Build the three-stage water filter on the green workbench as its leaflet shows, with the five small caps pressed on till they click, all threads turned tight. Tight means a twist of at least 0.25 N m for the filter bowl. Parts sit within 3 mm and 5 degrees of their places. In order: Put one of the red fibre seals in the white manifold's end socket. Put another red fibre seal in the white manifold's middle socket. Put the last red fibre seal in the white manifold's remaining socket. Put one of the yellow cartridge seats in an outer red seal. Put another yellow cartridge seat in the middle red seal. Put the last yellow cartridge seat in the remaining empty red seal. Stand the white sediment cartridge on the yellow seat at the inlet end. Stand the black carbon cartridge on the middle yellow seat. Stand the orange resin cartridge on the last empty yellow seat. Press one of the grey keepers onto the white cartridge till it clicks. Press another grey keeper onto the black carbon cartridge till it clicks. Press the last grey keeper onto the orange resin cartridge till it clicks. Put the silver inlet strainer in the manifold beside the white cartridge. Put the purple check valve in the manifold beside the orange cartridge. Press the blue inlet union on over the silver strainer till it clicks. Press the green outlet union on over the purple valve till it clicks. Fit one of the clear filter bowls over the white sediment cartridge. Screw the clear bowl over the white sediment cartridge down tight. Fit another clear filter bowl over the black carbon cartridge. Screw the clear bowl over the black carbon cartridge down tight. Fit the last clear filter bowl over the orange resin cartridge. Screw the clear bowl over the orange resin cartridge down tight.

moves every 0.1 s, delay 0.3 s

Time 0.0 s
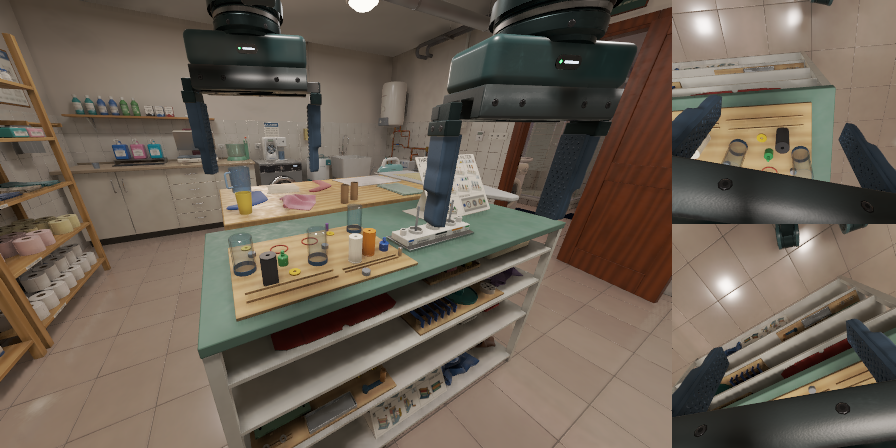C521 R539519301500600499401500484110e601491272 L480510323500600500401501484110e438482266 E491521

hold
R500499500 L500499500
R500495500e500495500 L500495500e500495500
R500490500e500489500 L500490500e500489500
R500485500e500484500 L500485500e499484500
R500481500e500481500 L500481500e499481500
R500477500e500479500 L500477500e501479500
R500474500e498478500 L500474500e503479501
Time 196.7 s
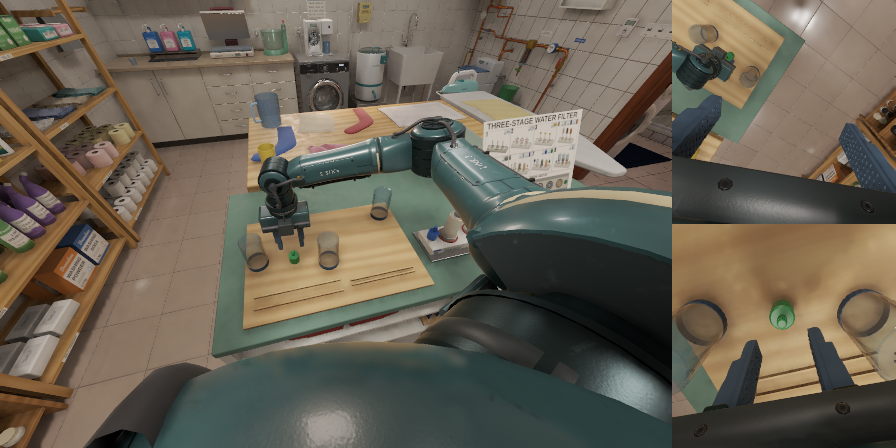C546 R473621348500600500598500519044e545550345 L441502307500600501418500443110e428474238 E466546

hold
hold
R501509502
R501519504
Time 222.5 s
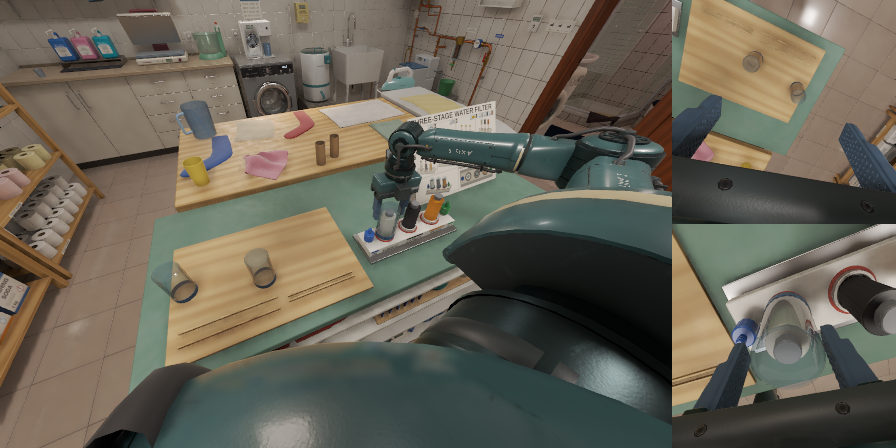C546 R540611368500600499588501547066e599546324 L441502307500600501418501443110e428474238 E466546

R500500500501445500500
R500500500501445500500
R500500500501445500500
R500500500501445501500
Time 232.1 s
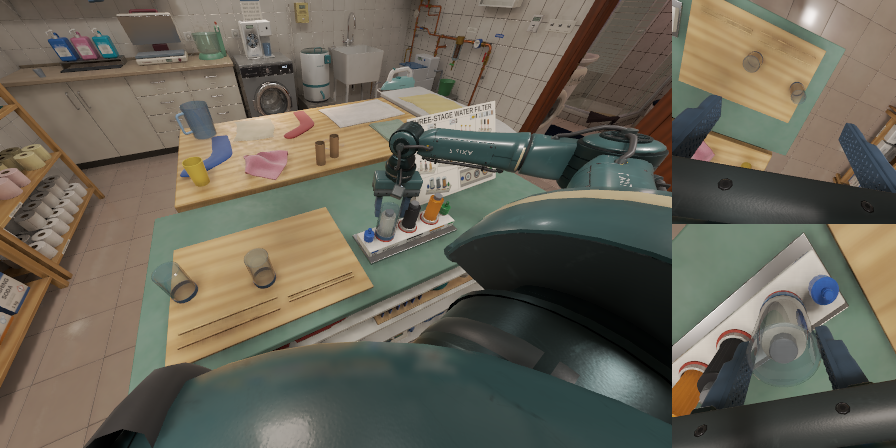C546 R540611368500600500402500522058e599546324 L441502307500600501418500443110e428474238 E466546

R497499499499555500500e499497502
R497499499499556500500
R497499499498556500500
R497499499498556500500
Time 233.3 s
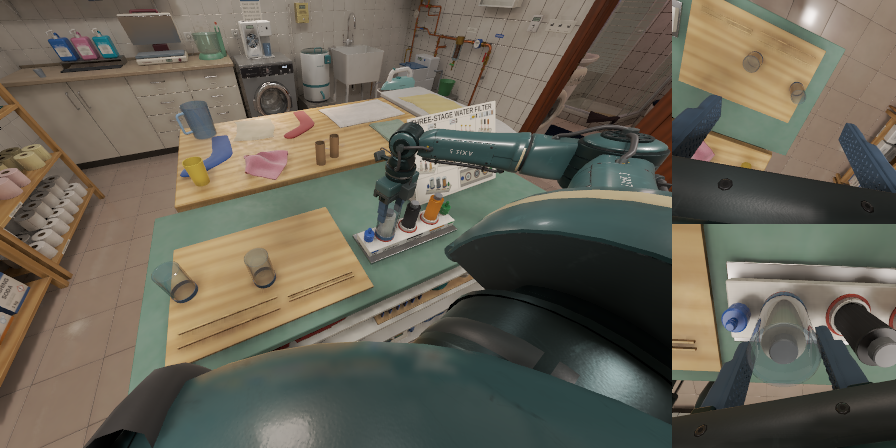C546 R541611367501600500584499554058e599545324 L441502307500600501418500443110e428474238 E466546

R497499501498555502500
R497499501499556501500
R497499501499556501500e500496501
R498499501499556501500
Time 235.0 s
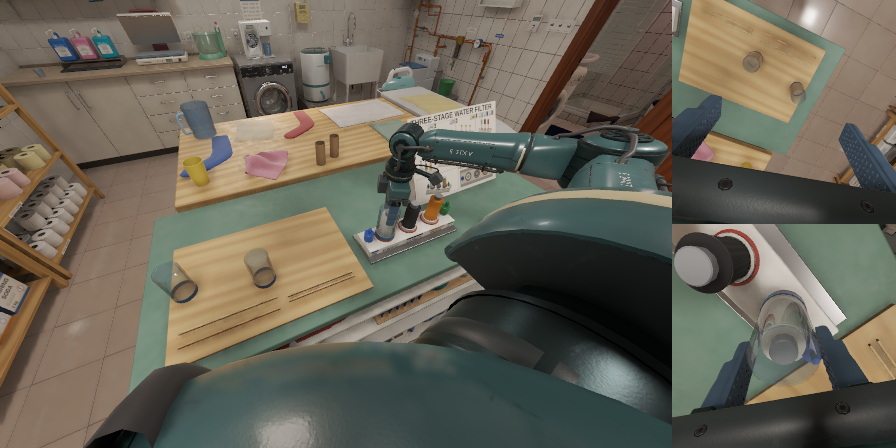C546 R540611368500600500492500400062e599546324 L441502307500600501418500443110e428474238 E466546

R500500500500488501500
R500500500500466501500
R500500500501451500500
R500500499501446500500
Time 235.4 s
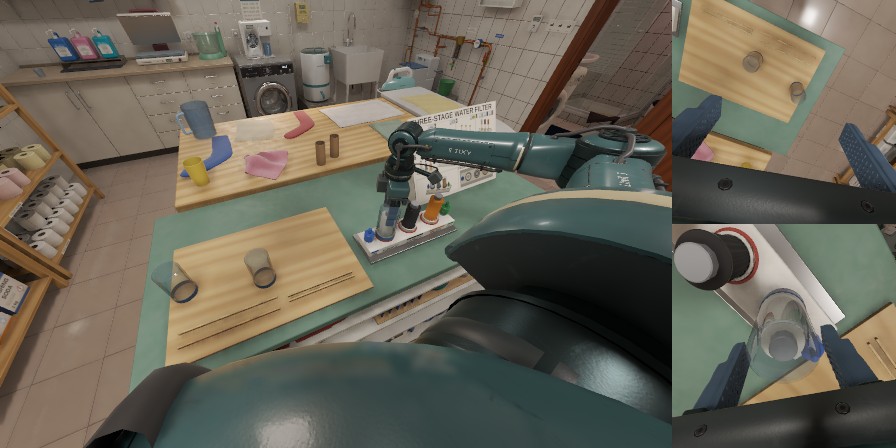C546 R540611368500600499494499400067e599546324 L441502307500600501418500443110e428474238 E466546

R500500499501445500500
R501500500501445501500
R500500500501446501500
R500500500501446500500
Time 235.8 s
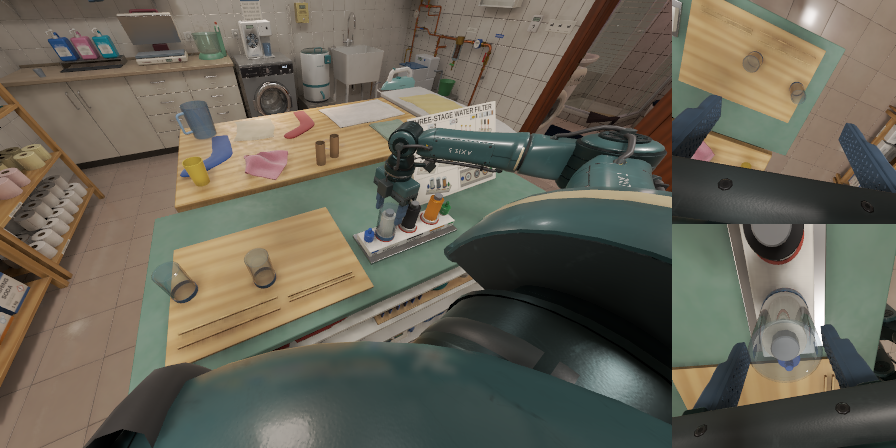C546 R540611367500600499568500427067e599546324 L441502307500600501418501443110e428474238 E466546

R500500500501445500500
R500500500501445500500
R500500500501445501500
R500500500501445501500
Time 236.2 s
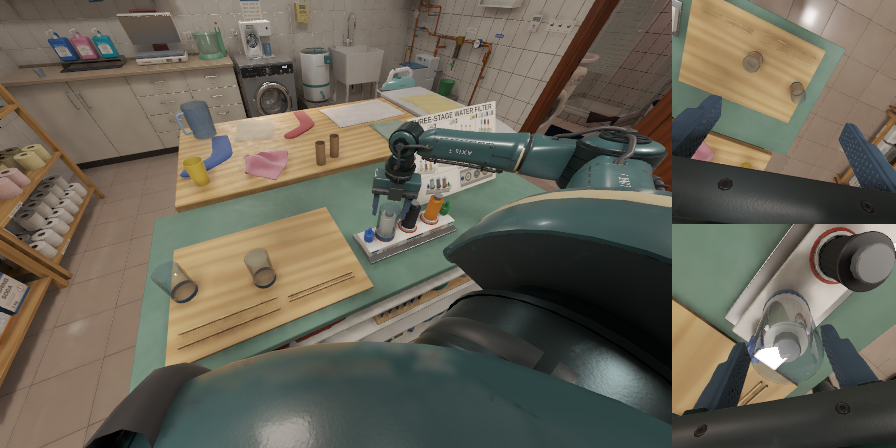C546 R540611367500600499599500489067e599546324 L441502307500600501418501443110e428474238 E466546

R500500500501446500500e500496501
R500500500501446500500
R500500501501445501500
R500501500501445501500
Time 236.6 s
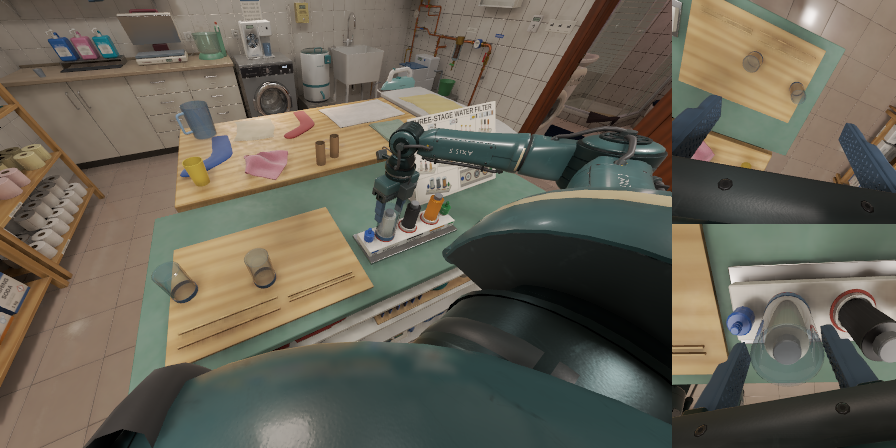C546 R540611367499600499576501564067e599546324 L441502307500600501418501443110e428474238 E466546

R500500500501445500500
R500500500501446500500
R500500500500458500500
R500500500500479500500
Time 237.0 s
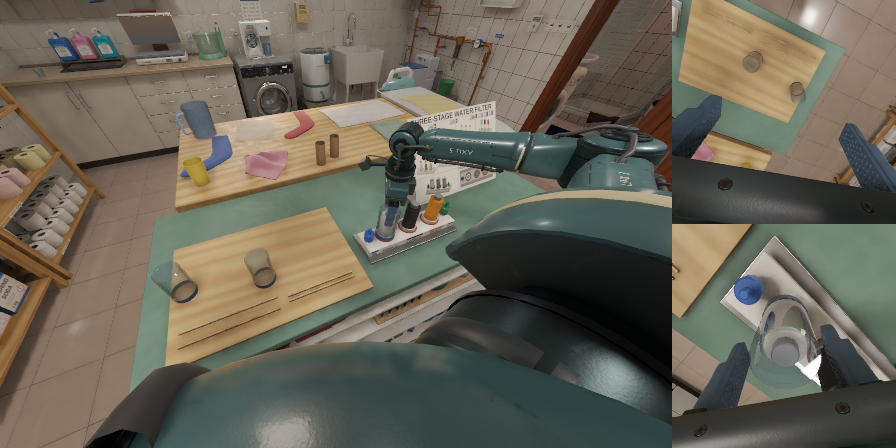C546 R540611367499600499506501600067e599545324 L441502307500600501418500443110e428474238 E466546

hold
hold
R500500500500500500485
hold
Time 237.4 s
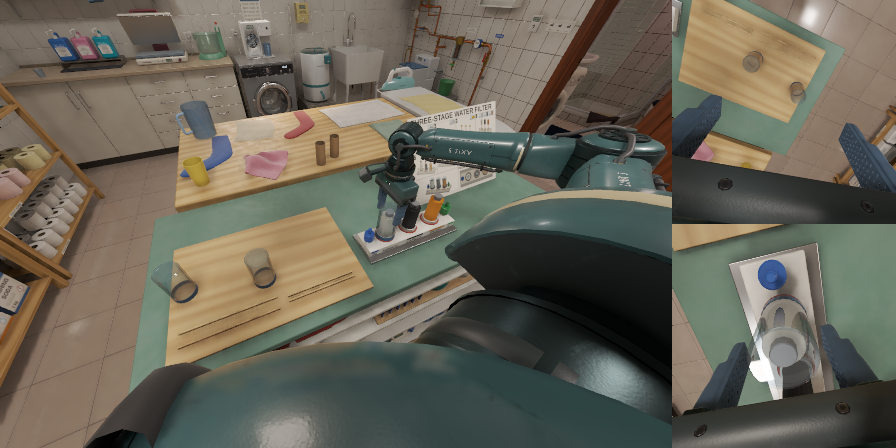C546 R540611367500600499458501591067e599546324 L441502307500600501418501443110e428474238 E466546

hold
hold
R500499501500512500500
R500499501500533500493
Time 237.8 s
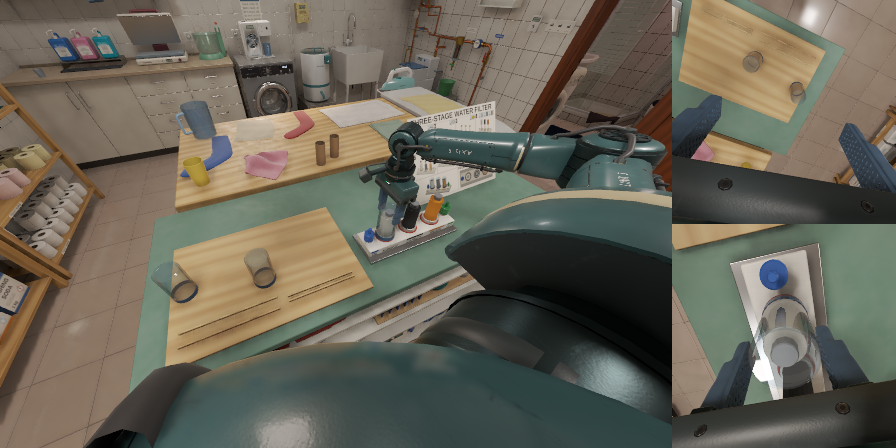C546 R540611367500600499458501591058e599546324 L441502307500600501418501443110e428474238 E466546

R500499501500548500500
R500499500499553500500
R500499500499553500500
R500499499498553500500
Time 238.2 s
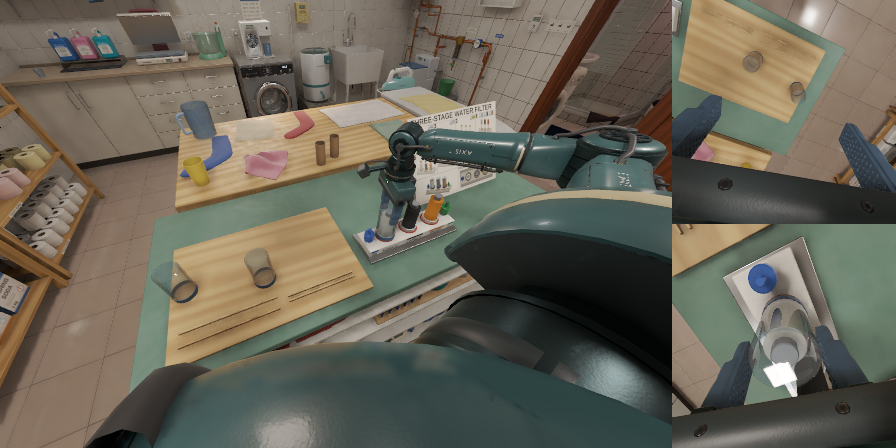C546 R540611367499600499498501600058e599546324 L441502307500600501418500443110e428474238 E466546

R500499499498553500500
R500499498498553500500
R499499498497553500500
R499499497497553501500e500497501
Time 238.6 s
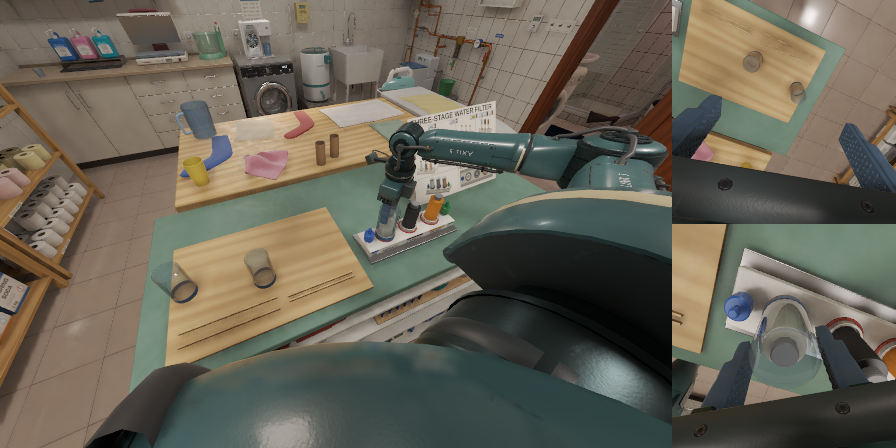C546 R540611368499600501562500578058e599546324 L441502307500600501418500443110e428474238 E466546

R498499497498553501500
R498499497498553501500
R497499497498553501500
R497499497498553501500
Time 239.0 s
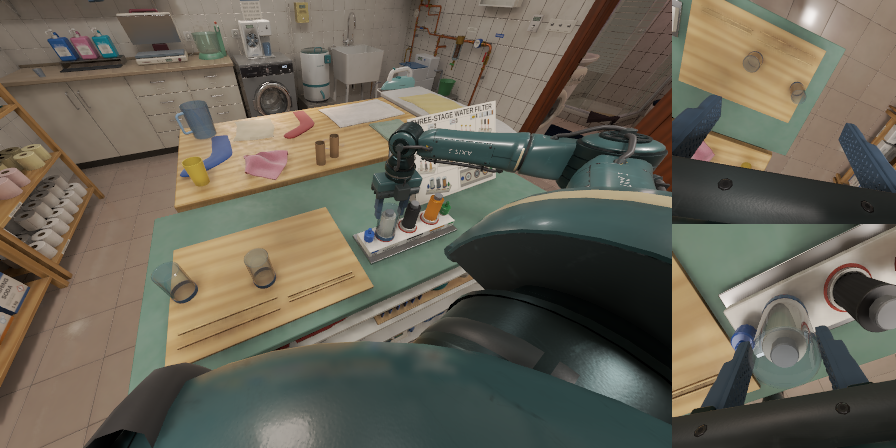C546 R540611368500600500599500511058e599546324 L441502307500600500418500443110e428473238 E466546

R496499497498553501500
R496498497498553501500
R496498498499545501500
R495498498499531501500
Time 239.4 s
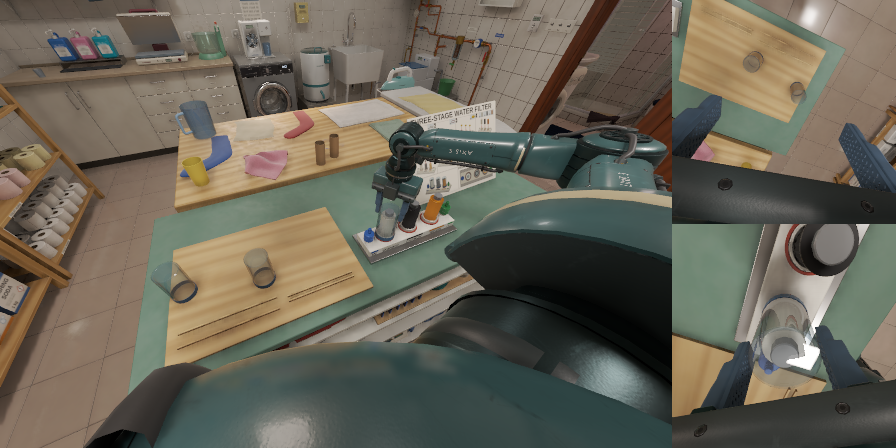C546 R541611368500600500571500430058e599546324 L441502307500600501418500443110e428474238 E466546

R495498499499520501500
R495498499499516501500
R495498499499513501500
hold
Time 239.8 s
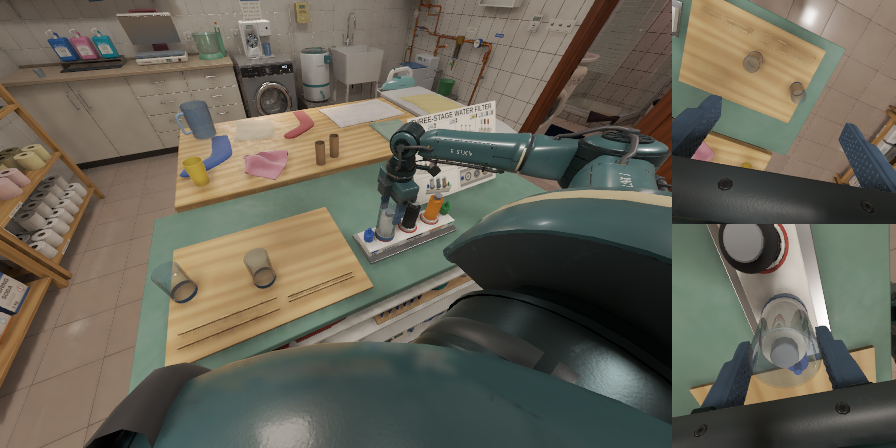C546 R541611368500600500531500405058e599546323 L441502307500600501418500443110e427474238 E466546

hold
hold
R496498500500503501500
R496498500499505501500
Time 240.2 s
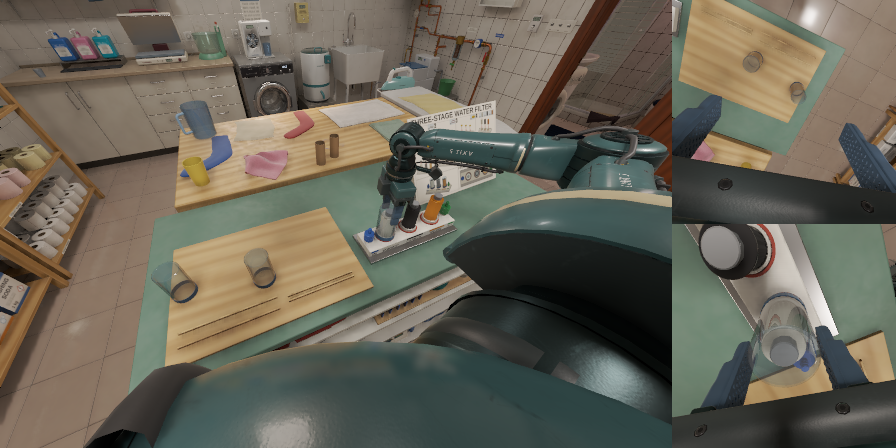C546 R541611367500600500517499402058e599546324 L441502307500600501418500443110e428474238 E466546

hold
R496498500500502501500
hold
R497498500500501501500
hold
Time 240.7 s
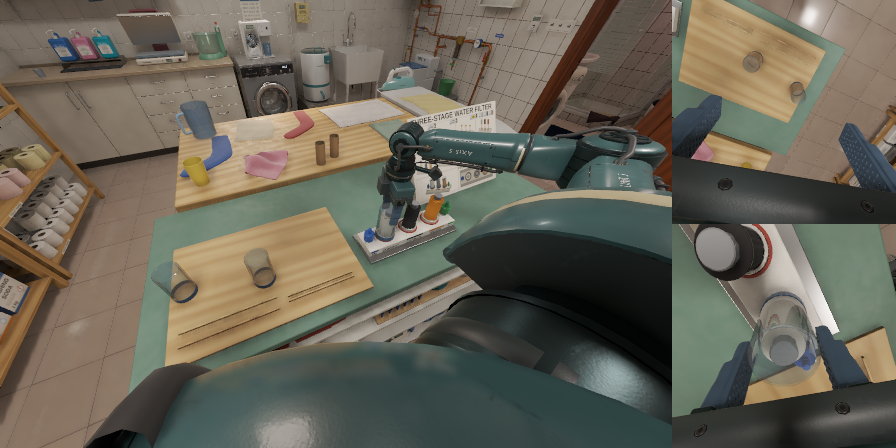C546 R541611367500600499513499401058e599546324 L441502307500600501418500443110e428474238 E466546

R497498500500503501500
R497498500500505501500
R497498500500505501500
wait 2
R498498500500504500490
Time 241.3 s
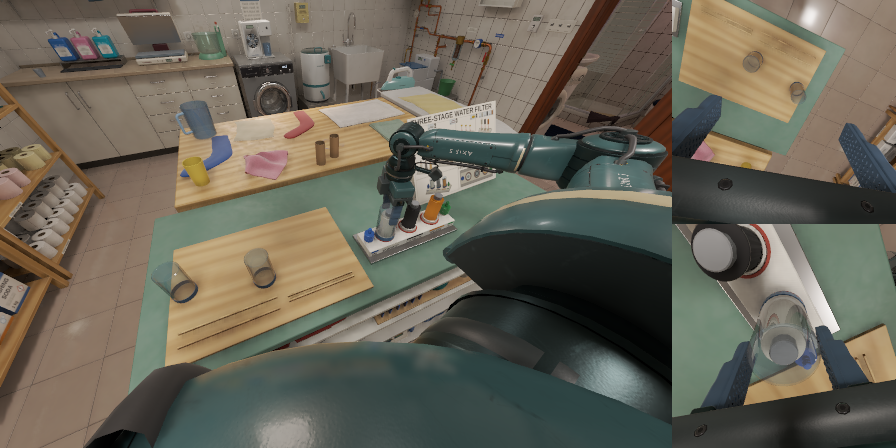C546 R540611367500600499510499401058e599546324 L441502307500600501418500443110e428474238 E466546

R498498500500506500500
R498498500500505500500
hold
hold
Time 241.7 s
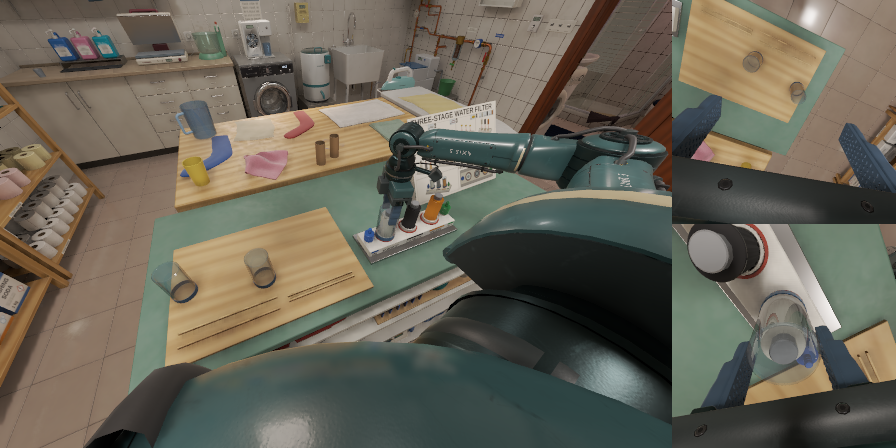C546 R540611367500600499507499400058e599546324 L441502307500600501418500443110e428474238 E466546

hold
hold
R499498500500502501511
hold
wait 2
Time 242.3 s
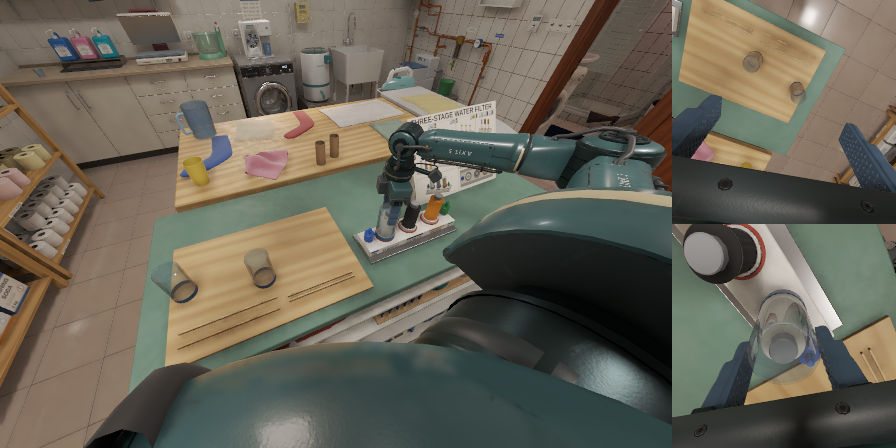C546 R540611367500600499504499400057e599546324 L441502307500600501418500443110e428474238 E466546

R500497500500499500500
R498489499500497499500
R493481497500494499500
R486477494500489500500
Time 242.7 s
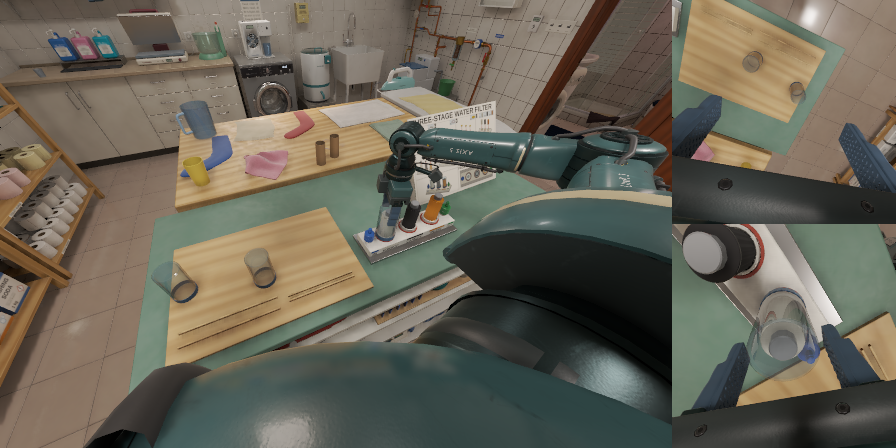C546 R540611368499600499502499400068e599546324 L441502307500600501418500443110e428474238 E466546

R478480491500485500500
R472486488500483500500e486501512
R466492485500482500500e483502514
R463496484500482500500
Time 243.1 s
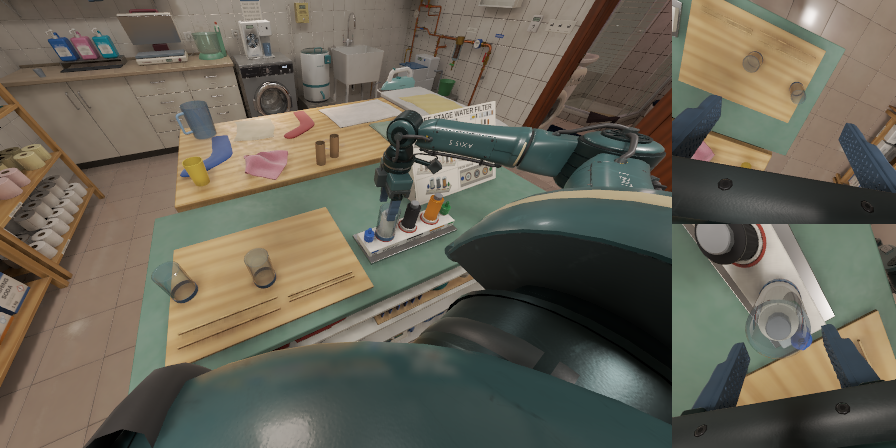C546 R537604366499600499511499401068e598546325 L441502307500600501418500443110e428474238 E466546

R461499483500483500500
R460500483500483500500
R460500483500483500504
R461500483501483501500
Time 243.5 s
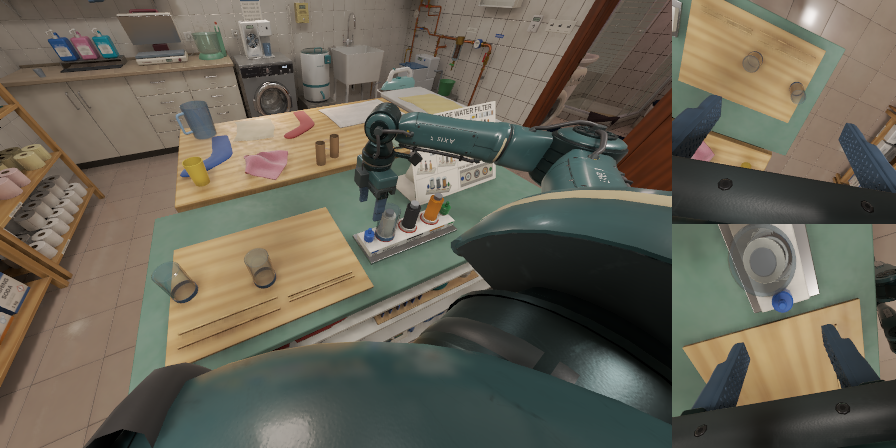C546 R523600360500600499537499407068e591547331 L441502307500600501418500443110e428474238 E466546

R462501483501483501500
R463504484500482500500
R467509487500483500500
R474514489500484500500
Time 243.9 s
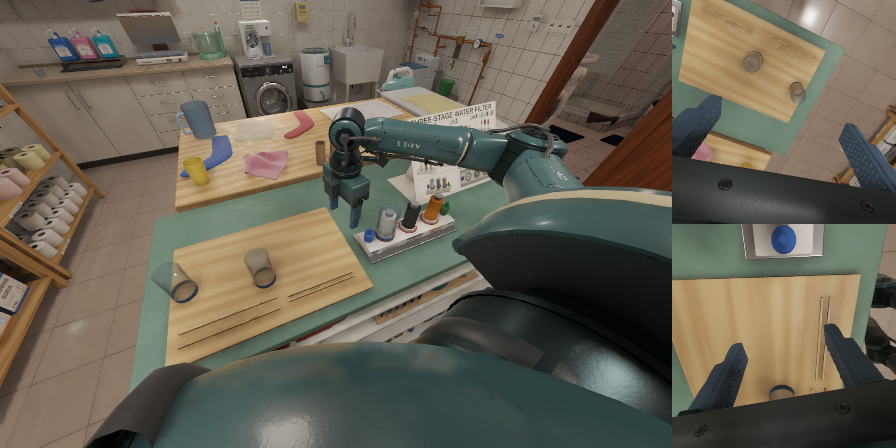C546 R506600353500600500559500419072e578551337 L441502307500600501418500443110e428474238 E466546

R482518491500488500500
R490518495500492501500e492505501
R496514498500496501500
R499507500
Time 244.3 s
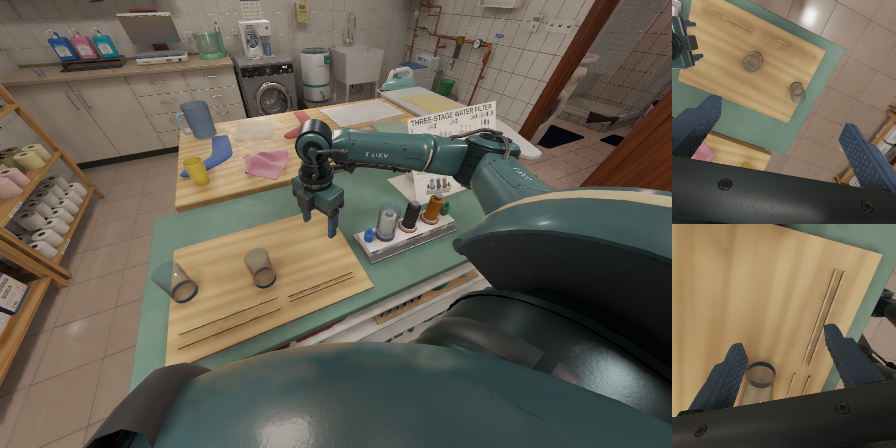C546 R492603348500600500577500437072e566555341 L441502307500600501418500443110e428474238 E466546

hold
hold
hold
B501502504
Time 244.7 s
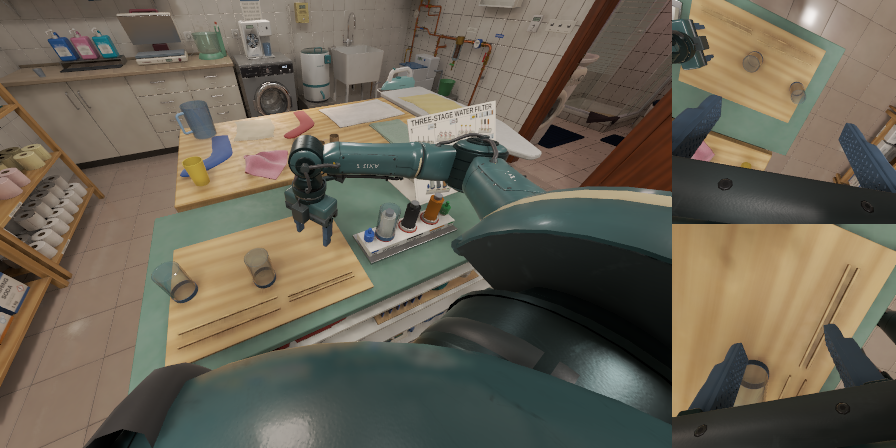C546 R489609346499600500582500443072e563556342 L441502307500600501418501443110e428474238 E466546

B502509514
B504518528
B505525539
B505527544
B505526542
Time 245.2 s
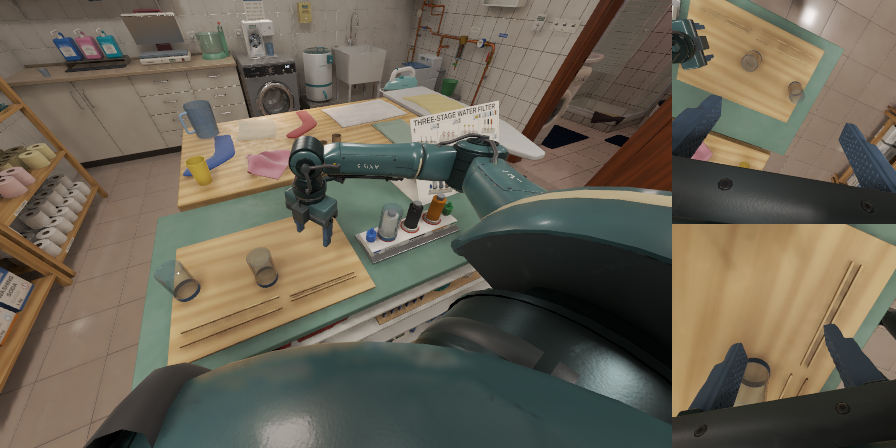C546 R489609346499600500582501443072e563556341 L441502307500600500418500443110e427474238 E466546

B504521534
B503512520
hold
hold
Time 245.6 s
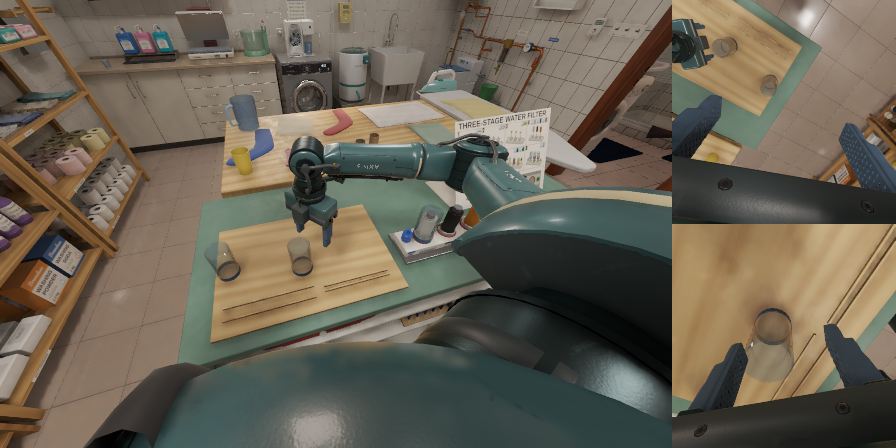C546 R489609346499600500582500443072e562556342 L441502307500600501418501443110e427474237 E466546

hold
hold
hold
hold
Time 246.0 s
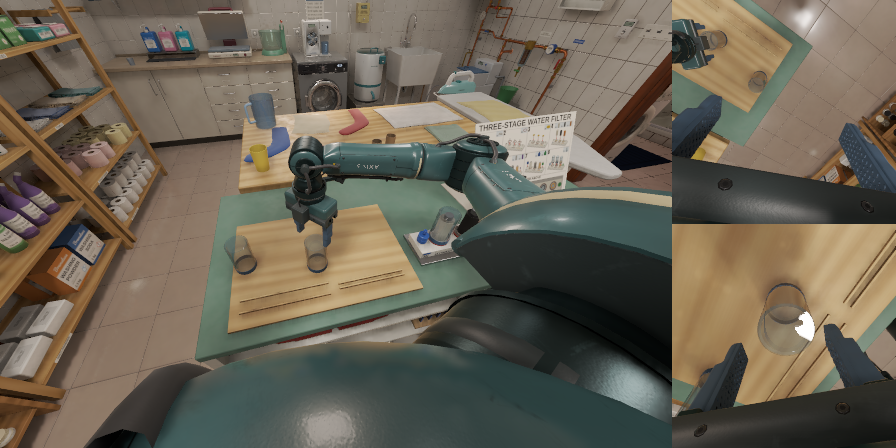C546 R489609346499600500582500443072e563556342 L441502307500600501418501443110e428474238 E466546

hold
R501510500500499500500
R500520499500498499500
R500524499
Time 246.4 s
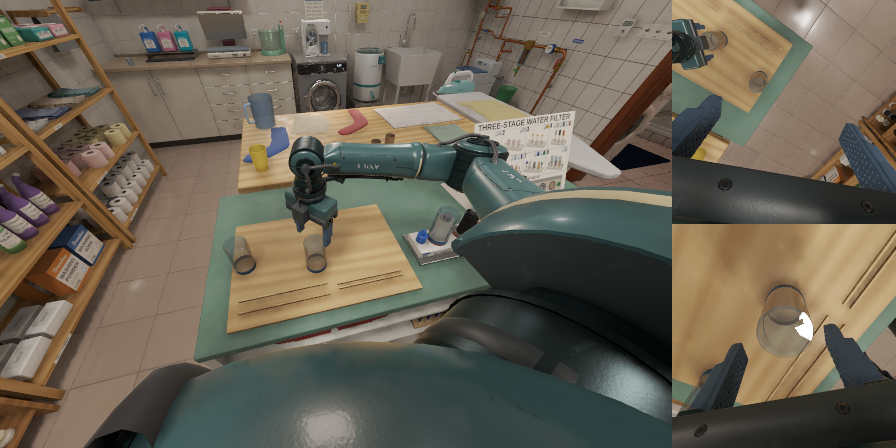C546 R489609346499600500582500443072e564556342 L441502307500600501418501443110e428474238 E466546

R500522499
R500517499
R500511500
hold
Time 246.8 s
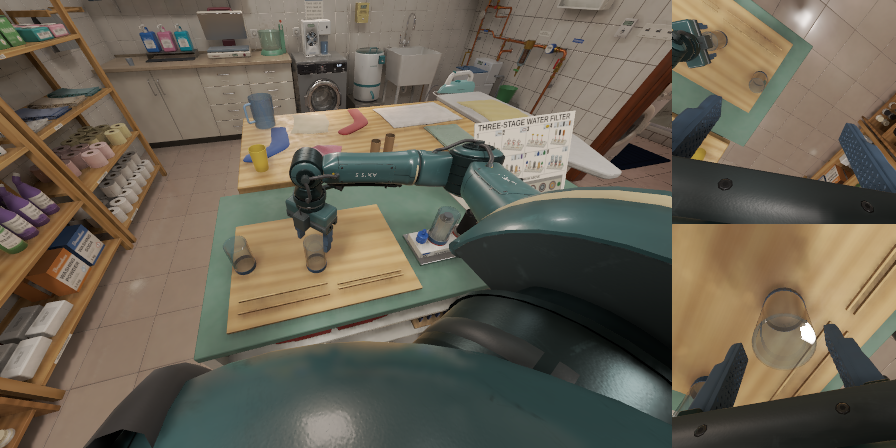C546 R489617346500600499583499444072e563560341 L441502307500600501418501443110e428474238 E466546

hold
R500500500500500500474
hold
hold
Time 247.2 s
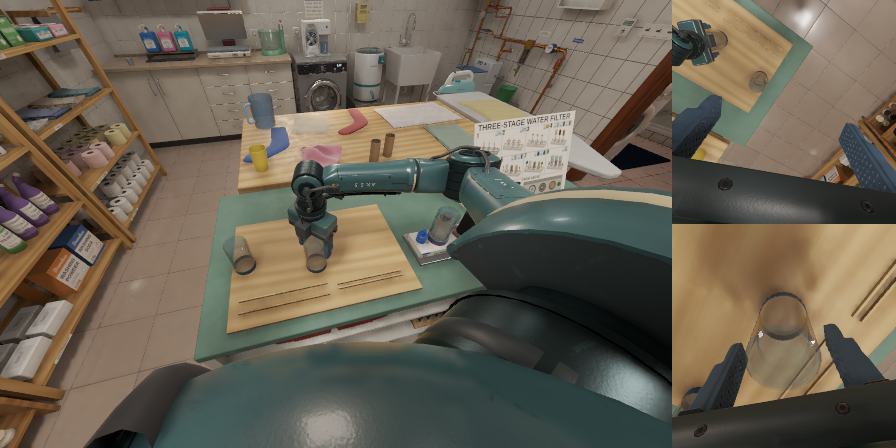C546 R489621346500600499583499444072e563561341 L441502307500600501418501443110e428474238 E466546

hold
hold
hold
hold
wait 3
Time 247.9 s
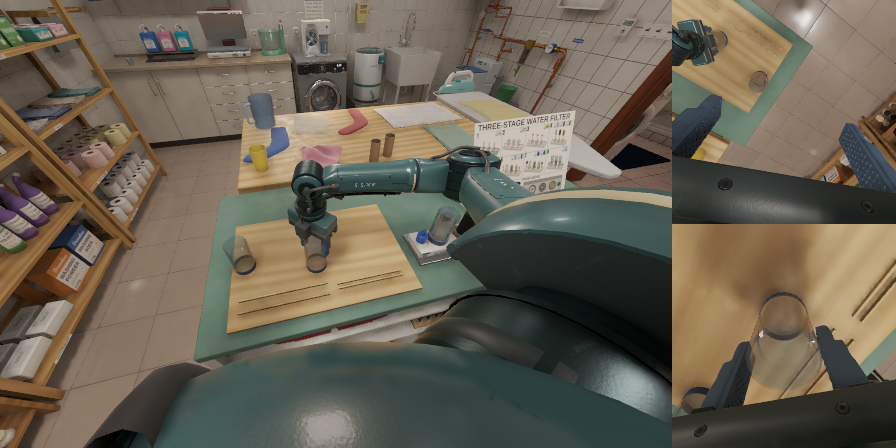C546 R489621346500600499583499444058e563561341 L441502307500600501418501443110e428474238 E466546

R500491500
R500480500
R500465501
R502455501499499500500
R506448501499496500500
